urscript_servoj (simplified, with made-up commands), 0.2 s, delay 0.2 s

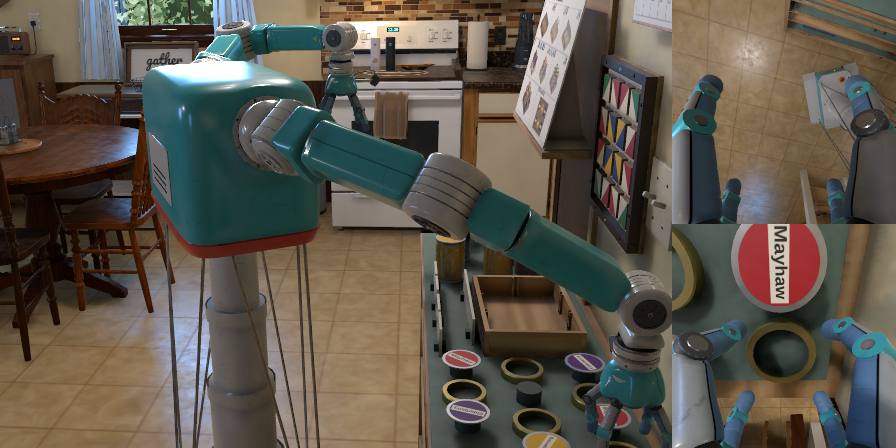R joints 42 80 -78 48 -64 60 -137, 362 -718 49, 0 1 -100, 29 -96 -1, 88, tips 0 -50 123, 51 0 123, 0 51 123, -50 0 123. L joints 78 84 -64 117 -76 92 -7, 390 342 308, 0 0 -100, 53 -85 0, 126, tips 0 73 123, 73 0 123, 0 -73 123, -73 0 123. Torso joints 568. Base. Camera -350 -1399 687, 36 87 -32, 92 -39 -2
right: servoj([0.7409, 1.4017, -1.3640, 0.8396, -1.1172, 1.0528, -2.3875])
right: rq_move(78)
right: set_thumb([0.000, -0.050, 0.123])
right: set_index([0.051, 0.000, 0.123])
right: set_middle([0.000, 0.051, 0.123])
right: set_ring([-0.050, 0.000, 0.123])
left: servoj([1.3582, 1.4696, -1.1145, 2.0411, -1.3320, 1.6062, -0.1284])
left: rq_move(0)
left: set_thumb([0.000, 0.073, 0.123])
left: set_index([0.073, 0.000, 0.123])
left: set_middle([0.000, -0.073, 0.123])
left: set_ring([-0.073, 0.000, 0.123])
set_torso([0.568])
set_base([0.000, 0.000, 0.0000])

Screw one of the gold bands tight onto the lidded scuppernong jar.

right: servoj([0.7068, 1.3483, -1.3577, 0.7810, -1.1060, 1.0249, -2.4161])
right: rq_move(101)
right: set_thumb([0.000, -0.047, 0.123])
right: set_index([0.046, 0.000, 0.123])
right: set_middle([0.000, 0.048, 0.123])
right: set_ring([-0.047, 0.000, 0.123])
set_base([0.000, 0.000, -0.0004])
